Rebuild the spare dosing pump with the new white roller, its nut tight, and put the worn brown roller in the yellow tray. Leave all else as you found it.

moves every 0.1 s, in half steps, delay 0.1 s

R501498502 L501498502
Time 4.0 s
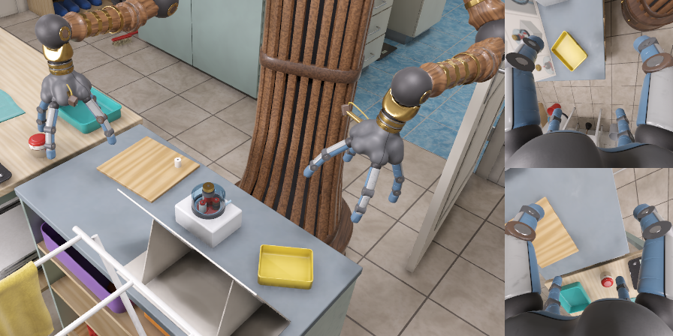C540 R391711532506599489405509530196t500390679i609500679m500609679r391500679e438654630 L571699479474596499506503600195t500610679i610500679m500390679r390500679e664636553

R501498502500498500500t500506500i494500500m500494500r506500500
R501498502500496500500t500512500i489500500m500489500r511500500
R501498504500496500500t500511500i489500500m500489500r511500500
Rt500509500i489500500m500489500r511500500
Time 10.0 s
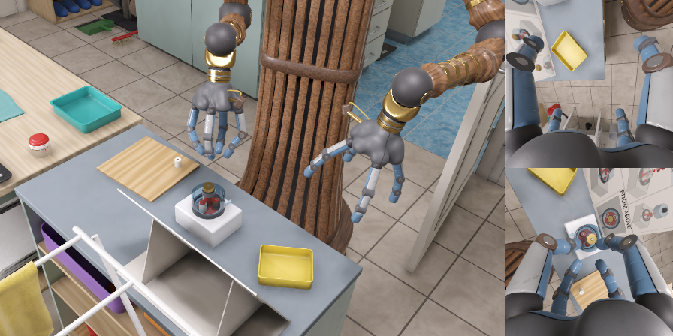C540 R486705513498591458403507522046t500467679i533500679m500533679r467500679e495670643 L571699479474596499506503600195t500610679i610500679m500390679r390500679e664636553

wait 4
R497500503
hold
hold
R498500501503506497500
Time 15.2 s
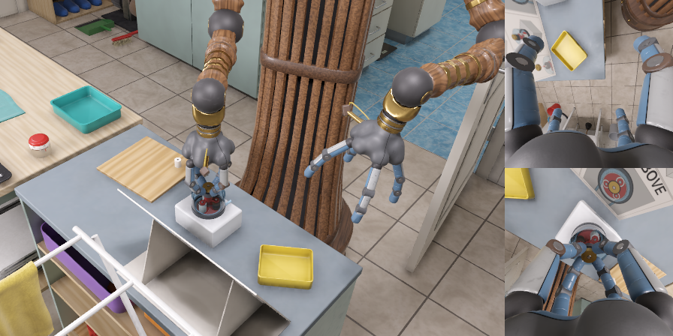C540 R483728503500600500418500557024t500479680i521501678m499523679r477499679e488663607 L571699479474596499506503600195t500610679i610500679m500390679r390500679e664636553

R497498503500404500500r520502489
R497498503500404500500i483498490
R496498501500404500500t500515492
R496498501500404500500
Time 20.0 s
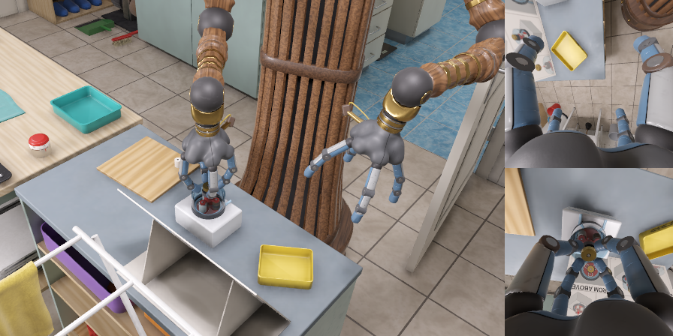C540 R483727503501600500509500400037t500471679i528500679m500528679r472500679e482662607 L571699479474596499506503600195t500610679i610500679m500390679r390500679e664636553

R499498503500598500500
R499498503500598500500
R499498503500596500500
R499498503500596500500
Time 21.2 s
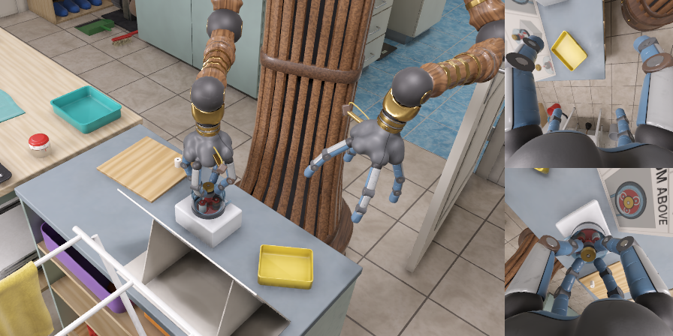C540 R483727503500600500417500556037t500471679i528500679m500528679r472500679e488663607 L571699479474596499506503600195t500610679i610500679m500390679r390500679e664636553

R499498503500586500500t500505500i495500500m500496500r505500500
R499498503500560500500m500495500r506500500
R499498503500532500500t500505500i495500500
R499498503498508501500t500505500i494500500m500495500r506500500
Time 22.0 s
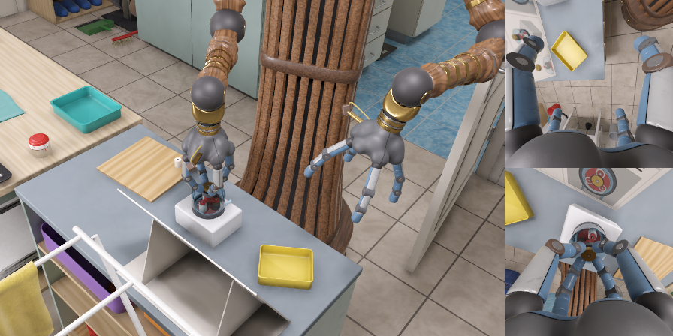C540 R483727503500600500445500583026t500478680i522500680m500524680r476500680e489663607 L571699479474596499506503600195t500610679i610500679m500390679r390500679e664636553

R499500503500412500500t500510495i486500492m500486492r516500492
R499498503500408500500
R497496503500406500500t500509496m501487494r515501493
R497498503500404500500
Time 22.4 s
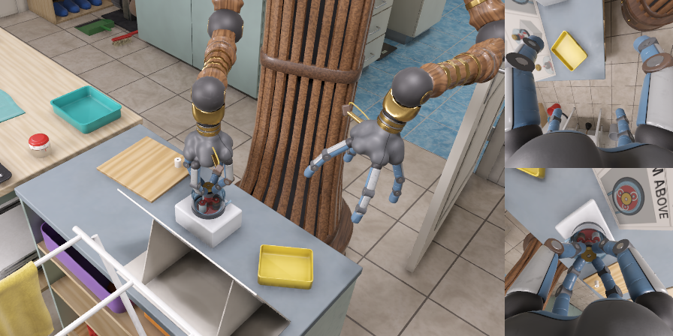C540 R483727503500600500405500531024t500479679i521500678m500522678r478500679e488663607 L571699479474596499506503600195t500610679i610500679m500390679r390500679e664636553

R496498501500404500500
R496498501500402500500e481496495
R496498501500402500500
R496498501499402498500
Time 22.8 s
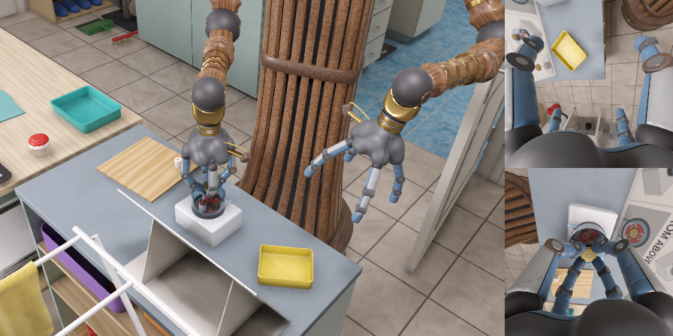C540 R483727503500600500410500457024t500479679i521500678m500522678r478500679e485663608 L571699479474596499506503600195t500610679i610500679m500390679r390500679e664636553

R496498501500402500500
R498498501500404500500
R498498501500404500500
R496498501500402500500
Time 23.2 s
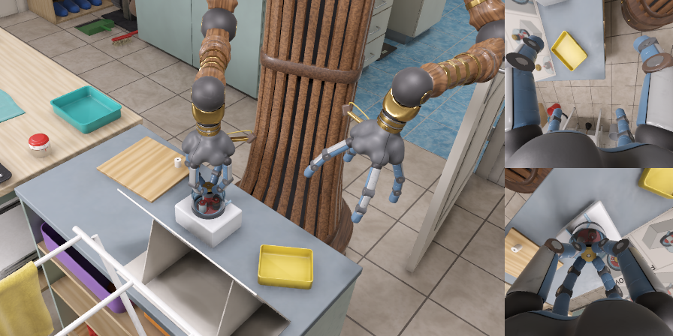C540 R483727503500600500454500411024t500478679i521499678m501522678r478500679e483662607 L571699479474596499506503600195t500610679i610500679m500390679r390500679e664636553

R496498501500402500500t500509495m499488494
R498498501499402498500
R498498501499402498500
R498498501498402501500
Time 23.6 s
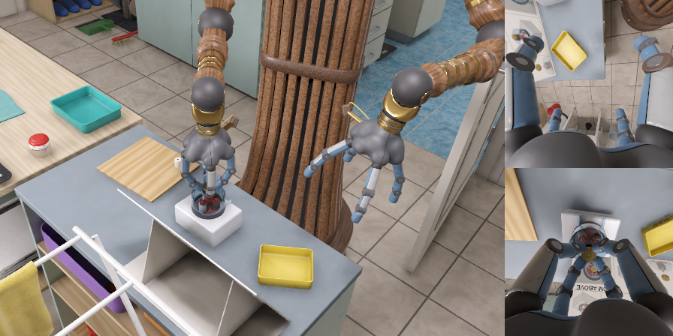C540 R483727503501600500537500407024t500478679i522499679m501522678r478500679e480662607 L571699479474596499506503600195t500610679i610500679m500390679r390500679e664636553

R498498501498402501500
R498496501500402500500
R498496501500402500500e475492490
R498498501500402500500
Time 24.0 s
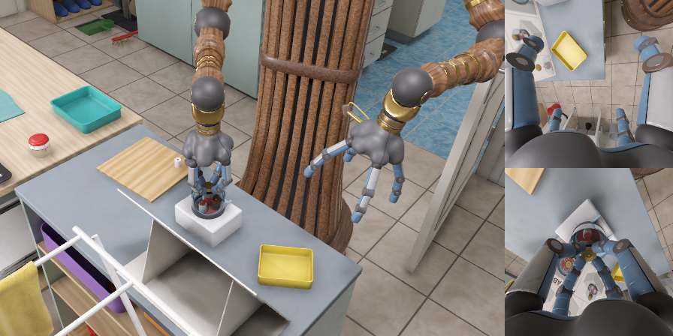C540 R483727503500600501591500458024t500478679i522499679m501522678r478500679e477661607 L571699479474596499506503600195t500610679i610500679m500390679r390500679e664636553

R498498501500402500500
R498496501500402500500
R498496501499404498500
R498498501499404498500
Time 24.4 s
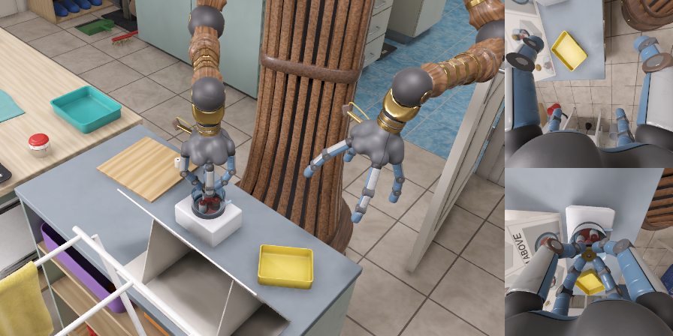C540 R483727503500600501595500531024t500479678i522500679m501522678r478501679e473660607 L571699479474596499506503600195t500610679i610500679m500390679r390500679e664636553

R498498501500402500500t500508496i488499494m498489494r512500494
R499496503500400500500t500503499i494500498m499495498r505500498
R499496503500400500500t500499500i501500500m500499500r500499500
R499498503499426498500t500499500m500501500r499500500
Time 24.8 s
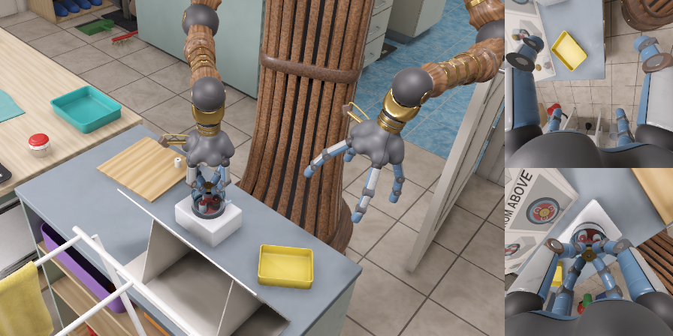C540 R483727503500600501555500583025t500479679i522500679m500523679r478501679e469660606 L571699479474596499506503600195t500610679i610500679m500390679r390500679e664636553

R499498503499466498500t500498500i502500500m501501500r499500500
Rt500498499i502499499m501502499r498501499
Rt500496499i504499499m501503499r497501499
Rt500496500i504500500m500504499r495500499
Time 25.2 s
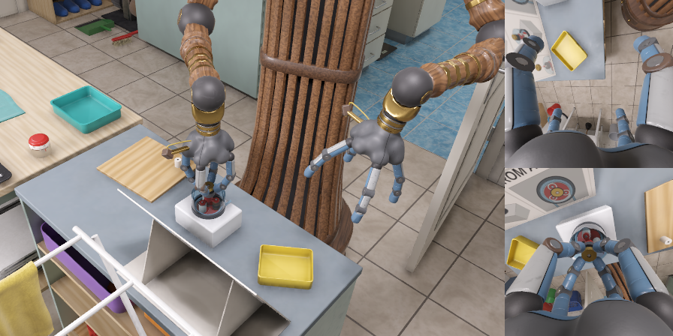C540 R483726503500600500524500597030t500476678i524500679m501525679r475500679e467659606 L571699479474596499506503600195t500610679i610500679m500390679r390500679e664636553

Rr496500500
R499500503500518500500t500498501m499501501r498499500
R499500503500558500500
R499498503500588500500
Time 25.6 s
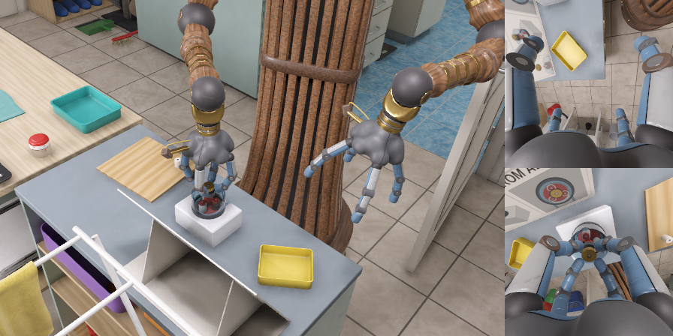C540 R483726503500600501535499593037t500472679i528500679m500529679r472500679e468659606 L571699479474596499506503600195t500610679i610500679m500390679r390500679e664636553

R500498504500598500500
R499498503498598501500
R499500503501598502500
R500500504500598500500
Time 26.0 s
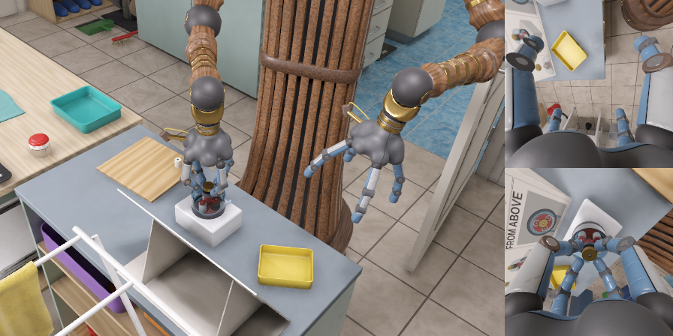C540 R483726503500600500590500544037t500472679i528500679m500528679r472500679e473661607 L571699479474596499506503600195t500610679i610500679m500390679r390500679e664636553

R499498503500596500500
R499498503500596500500
R499498503500598500500
R499500503500598500500
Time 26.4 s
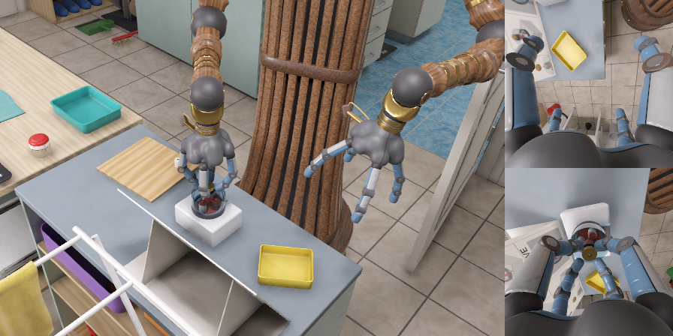C540 R483726503501600500596500471037t500472679i528500679m500528679r472500679e477662607 L571699479474596499506503600195t500610679i610500679m500390679r390500679e664636553

R499498503501596502500
R499498503500596500500
R499498503500596500500
R499498503500598500500
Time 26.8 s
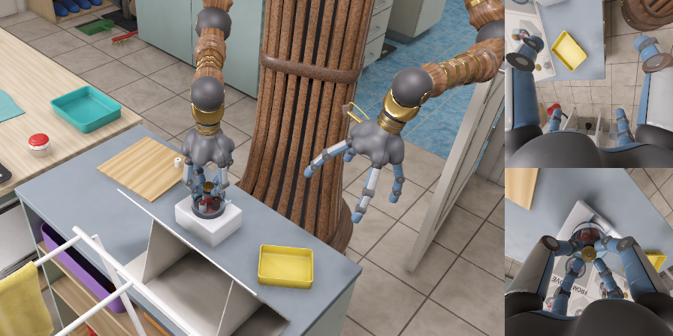C540 R483726503501600500550500414037t500472679i528500679m500528679r472500679e480662607 L571699479474596499506503600195t500610679i610500679m500390679r390500679e664636553

R499500503500598500500
R499500503500596500500
R499498503500596500500
R499498503498598501500
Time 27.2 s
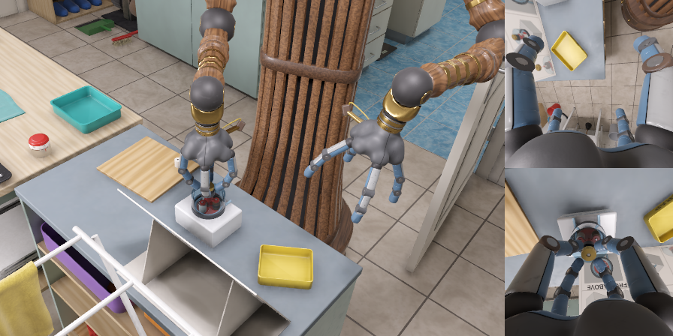C540 R483726503501600500478500403037t500472679i528500679m500528679r472500679e483662607 L571699479474596499506503600195t500610679i610500679m500390679r390500679e664636553

R499498503498598501500e503498497
R499498503500596500500
R499498503500596500500
R499500503500598500500
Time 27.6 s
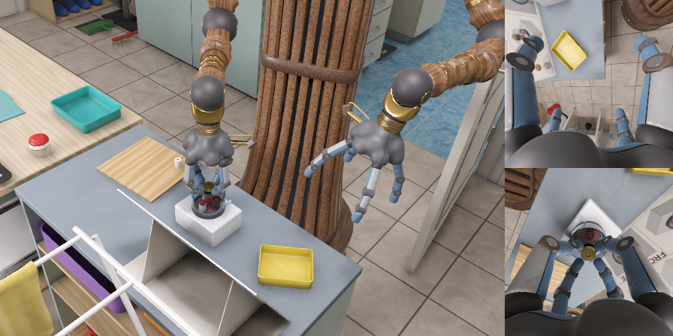C540 R483726503500600500417500444037t500472679i528500679m500528679r472500679e485662607 L571699479474596499506503600195t500610679i610500679m500390679r390500679e664636553

R499500503500598500500
R499498503500596500500
R499498503498596501500
R499498503498598501500
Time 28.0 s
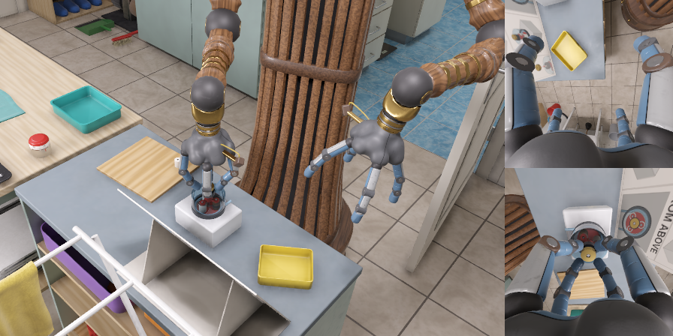C540 R483726503500600500400500507037t500472679i528500679m500528679r472500679e487662607 L571699479474596499506503600195t500610679i610500679m500390679r390500679e664636553

R499498503500598500500
R499498503500596500500
R499498503500592500500t500503500i497500500m500496500r503500500
R499498503500568500500t500505500i495500500m500494500r505500500
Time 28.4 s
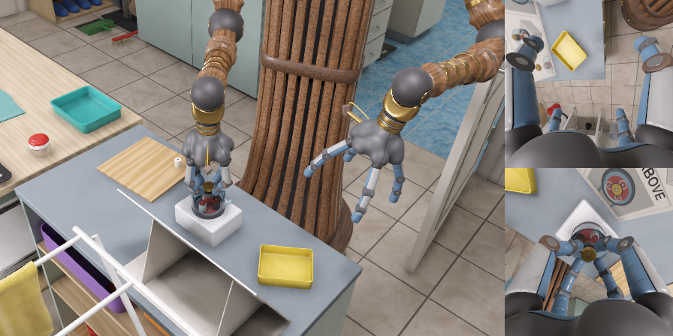C540 R483726503500600500439500579036t500472679i528500679m500528679r472500679e489662607 L571699479474596499506503600195t500610679i610500679m500390679r390500679e664636553

R499498503500540500500t500505500
Rt500505500i495500500m500494499r505500500
R499500503498494501500t500505500i495500500m500499499r501500500
R499500503498470501500t500500499i495500500
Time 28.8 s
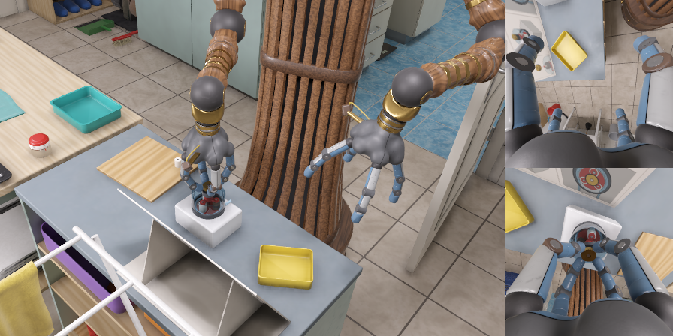C540 R483726503500600500461500592027t500477679i523500679m500524680r476500680e490663607 L571699479474596499506503600195t500610679i610500679m500390679r390500679e664636553

R499500503500450500500t500503498i496500498m500493497r506500497
R499500503500428500500t500506496i492499495m501488495r511501495
R499498503500414500500t500510495i487499492m501484492r515501492
R499498503500408500500m501485493
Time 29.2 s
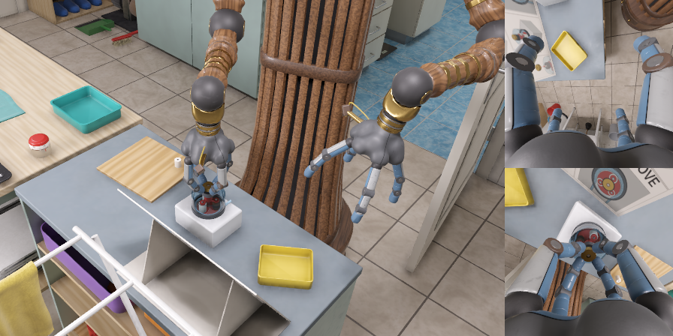C540 R483726503500600500425500566025t500478679i521501679m500522679r477499679e489663607 L571699479474596499506503600195t500610679i610500679m500390679r390500679e664636553

R499498503500406500500
R499496503500406500500m501487494r513502494
R499496503500404500500i488498494
R499498503500402500500e481498495
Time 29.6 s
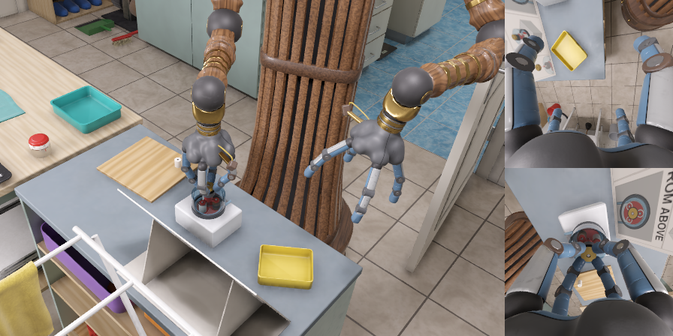C540 R483726503499600500400499500024t500478678i521501678m500522679r477499679e487663608 L571699479474596499506503600195t500610679i610500679m500390679r390500679e664636553

R497498503499402498500
R496496501499402498500
R496498501500402500500
R496498501500404500500
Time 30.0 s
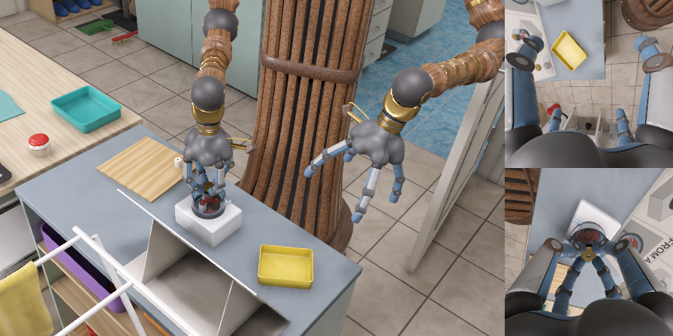C540 R483726503500600499428500431024t500478679i521500679m500521679r477499679e484663608 L571699479474596499506503600195t500610679i610500679m500390679r390500679e664636553

R496498501500404500500
R498498501500402500500
R496498501500402500500
R496498501500402500500
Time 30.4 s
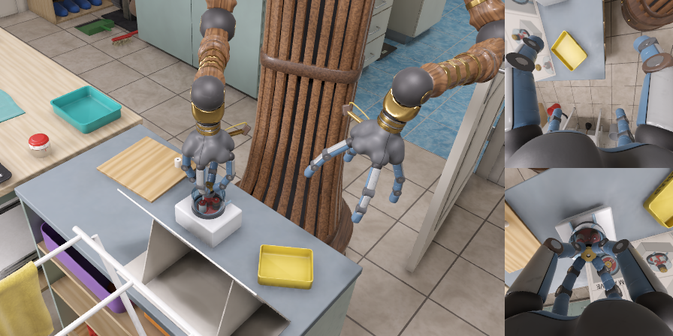C540 R483726503500600500494500400024t500478679i521500679m500521679r478499679e482662608 L571699479474596499506503600195t500610679i610500679m500390679r390500679e664636553

R496498501500402500500i487499493m499487494
R496498501500402500500
R498498501500402500500
R498498501500404500500
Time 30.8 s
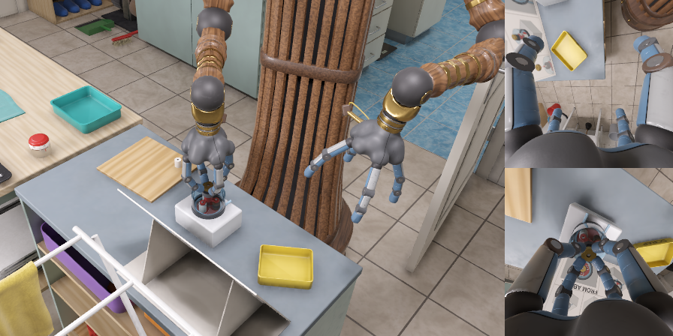C540 R483726503500600500565500424024t500478679i522500679m501521679r478500678e479662607 L571699479474596499506503600195t500610679i610500679m500390679r390500679e664636553

R496496501500404500500
R496496501500402500500
R498498501498402501500e476492492
R498498501498402501500
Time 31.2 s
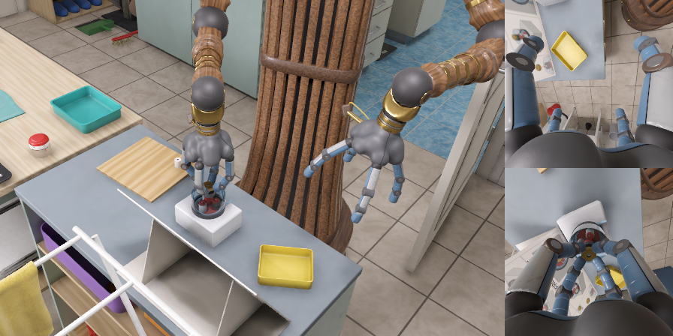C540 R483726503500600501599500488024t500478678i522500679m500522679r478500679e475661607 L571699479474596499506503600195t500610679i610500679m500390679r390500679e664636553

R498498501500402500500
R498498501500402500500
R498496501499402498500
R498496501499402498500t500505498i492499496m500492496r507501497
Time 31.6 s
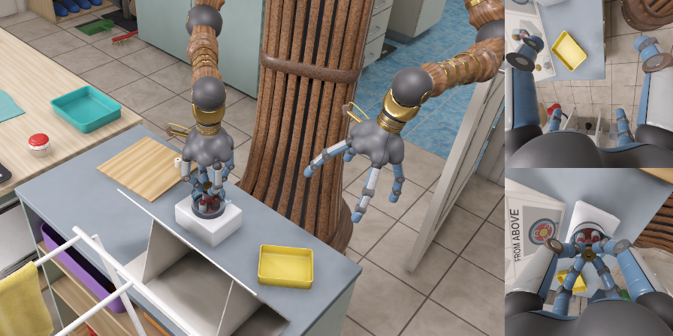C540 R483726503500600501580500560024t500478678i521500679m500522679r478500679e471660607 L571699479474596499506503600195t500610679i610500679m500390679r390500679e664636553

R498498501500400500500t500501500i499500500m500499500r501500500
R498498501500414500500t500499500i501500500m500501500r499500500
R498498501500454500500t500498500i502500500m500501500r499500500
Rt500497499i502499499m500501499r498500499
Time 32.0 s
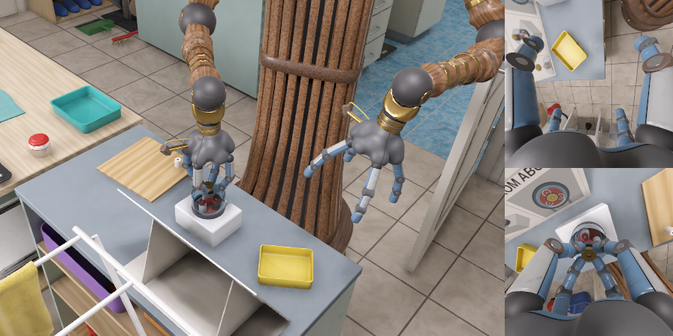C540 R483726503499600501526499597027t500477679i523501679m500524680r476499679e467659606 L571699479474596499506503600195t500610679i610500679m500390679r390500679e664636553

Ri503499499m501502499r498500499
Rt500497500i504499500m501504499r496500499
Rr497500500
R500498504499532498500m500503500
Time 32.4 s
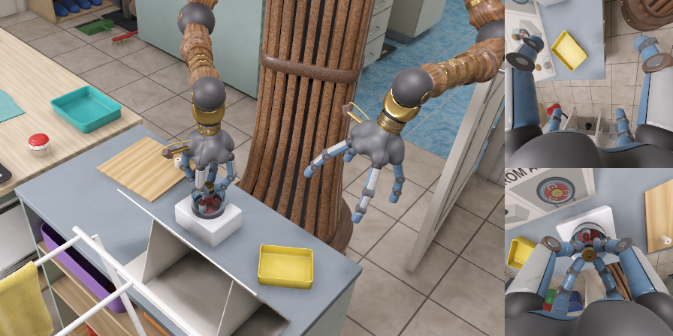C540 R483726503499600501524499597033t500474678i526500679m501527679r474499678e467659606 L571699479474596499506503600195t500610679i610500679m500390679r390500679e664636553

R500498504497574499500t500499500
R499498503498596501500t500499500i501500500
R501498502500598500500t500499500
R499500503500598500500m500499500
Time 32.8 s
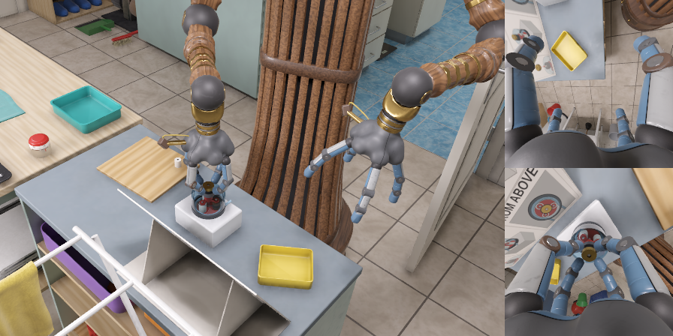C540 R483726503500600500572500569036t500473678i528500679m500529679r472499678e472660607 L571699479474596499506503600195t500610679i610500679m500390679r390500679e664636553

R500500504500598500500
R499498503500596500500
R499498503500596500500
R499500503500598500500
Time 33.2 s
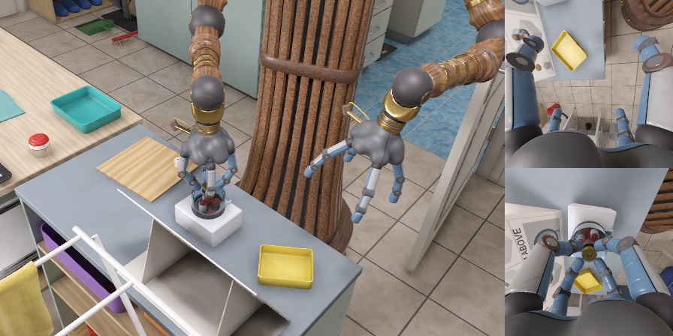C540 R483726503500600500600500501036t500472679i528500679m500528679r472499678e476661607 L571699479474596499506503600195t500610679i610500679m500390679r390500679e664636553

R499500503500598500500
R499498503500596500500
R499498503500596500500
R499498503500596500500
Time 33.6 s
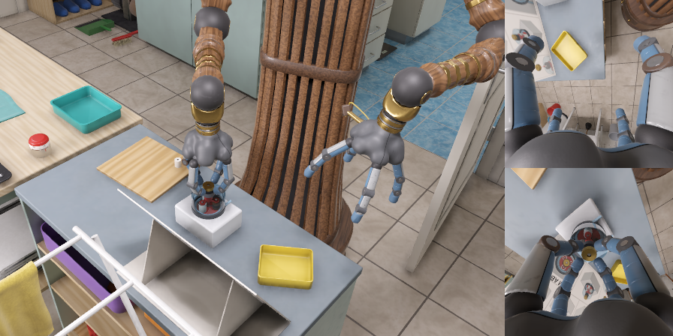C540 R483726503500600500574500432036t500472679i528500679m500528679r472499678e479662607 L571699479474596499506503600195t500610679i610500679m500390679r390500679e664636553

R499498503500598500500
R499498503500598500500
R499500503500596500500
R499500503500596500500
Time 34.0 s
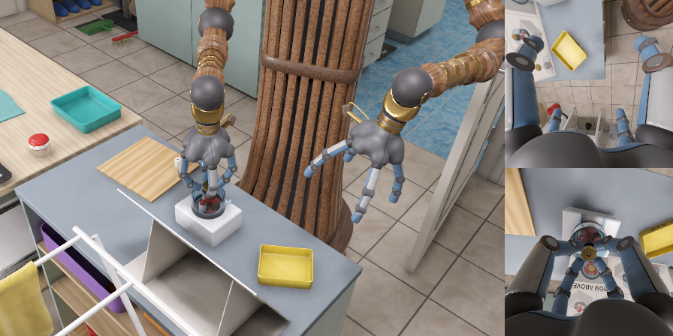C540 R483726503500600500507500400036t500472679i528500679m500528679r472499678e482662607 L571699479474596499506503600195t500610679i610500679m500390679r390500679e664636553

R499498503500598500500
R499498503500598500500
R499500503500596500500
R499500503498596501500
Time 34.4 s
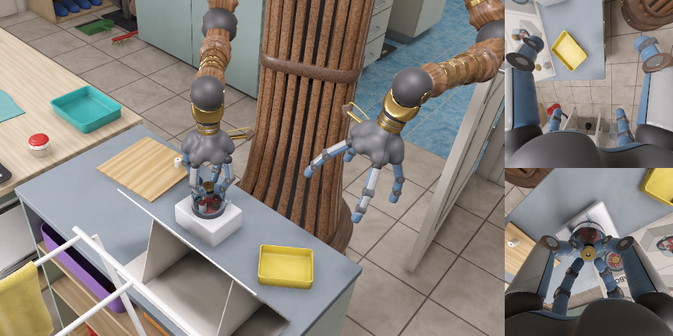C540 R483726503500600500437500422036t500472679i528500679m500528679r472499678e485662607 L571699479474596499506503600195t500610679i610500679m500390679r390500679e664636553

R499498503498598501500
R499498503500598500500e500498496
R499498503500596500500
R497498503500596500500
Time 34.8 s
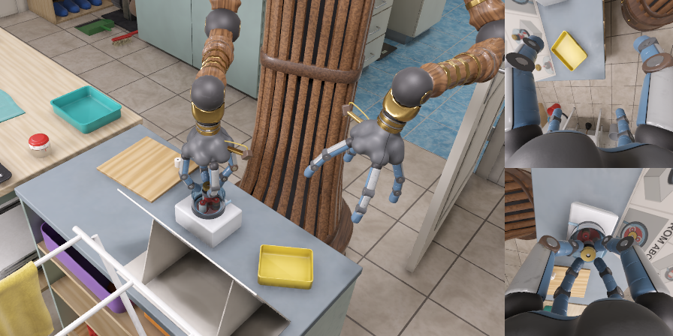C540 R483726503500600500401500486036t500472679i528500679m500528679r472499678e486662607 L571699479474596499506503600195t500610679i610500679m500390679r390500679e664636553

R501498504498596501500
R499498503498598501500
R499498503500598500500
R499498503500596500500
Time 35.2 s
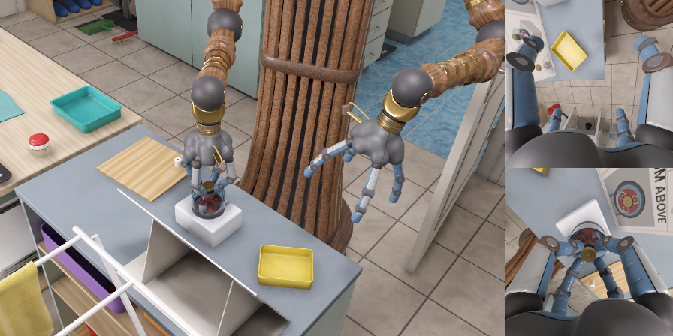C540 R483726503500600500418500558036t500472679i528500679m500528679r472499678e489663607 L571699479474596499506503600195t500610679i610500679m500390679r390500679e664636553

R499498503500584500500t500504501i495500500m500494500r504501501
R499498503500558500500
R499498503498530501500t500505500i495500500m500494500r505500500
R499500503498506501500t500506500i495500500m499498500r506500500
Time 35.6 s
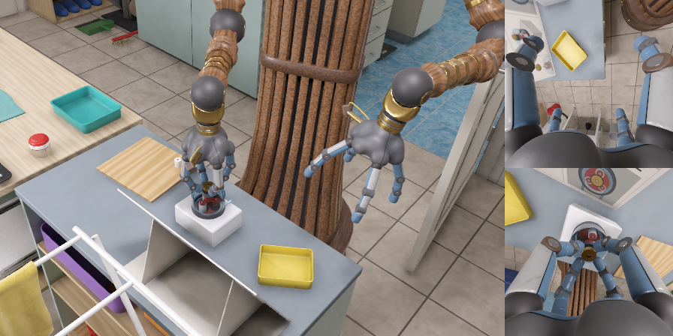C540 R483726503500600500460500592029t500476679i524500679m501524680r475500680e490663607 L571699479474596499506503600195t500610679i610500679m500390679r390500679e664636553

R499500503500484500500t500506499i495500500m499499499r502500499
R499500503500462500500t500500499i497500500
R499500503500440500500t500504497i495500497m500491496r507500496
R499500503500422500500t500507496i490499494m500486494r513500494
